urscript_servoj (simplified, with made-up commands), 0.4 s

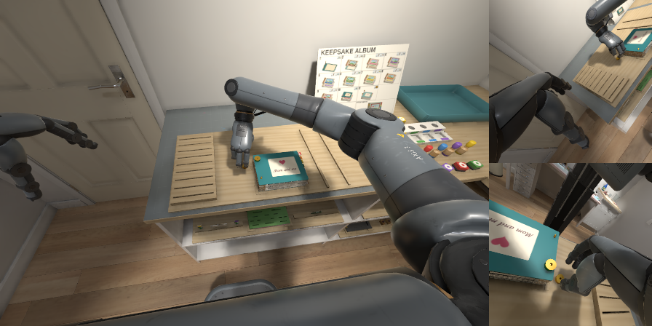R joints 70 34 -65 72 112 -100 -107, 536 -71 68, 0 0 -100, -94 35 0, 32, tips 17 22 124, 26 71 124, 6 71 125, -13 40 67. L joints 67 146 -64 136 -48 46 164, 373 294 307, 0 1 -100, -94 34 0, 96, tips 17 13 122, 29 -106 123, 6 -107 125, -18 -107 121. Torso joints 675. Base. Head -8 52. Camera 125 -10 573, 61 -9 -79, -14 -99 0
right: servoj([1.2224, 0.5904, -1.1391, 1.2594, 1.9562, -1.7487, -1.8697])
right: rq_move(169)
right: set_thumb([0.017, 0.022, 0.124])
right: set_index([0.026, 0.071, 0.124])
right: set_middle([0.006, 0.071, 0.125])
right: set_ring([-0.013, 0.040, 0.067])
left: servoj([1.1643, 2.5435, -1.1173, 2.3788, -0.8426, 0.8021, 2.8570])
left: rq_move(0)
left: set_thumb([0.017, 0.013, 0.122])
left: set_index([0.029, -0.106, 0.123])
left: set_middle([0.006, -0.107, 0.125])
left: set_ring([-0.018, -0.107, 0.121])
set_torso([0.675])
set_base([0.000, 0.000, 0.0000])
set_head([-0.1386, 0.9060])

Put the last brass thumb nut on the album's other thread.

right: servoj([1.2116, 0.5610, -1.1478, 1.2120, 1.9345, -1.7406, -1.8984])
right: set_thumb([0.017, 0.023, 0.123])
left: servoj([1.1637, 2.5423, -1.1171, 2.3779, -0.8429, 0.8021, 2.8573])
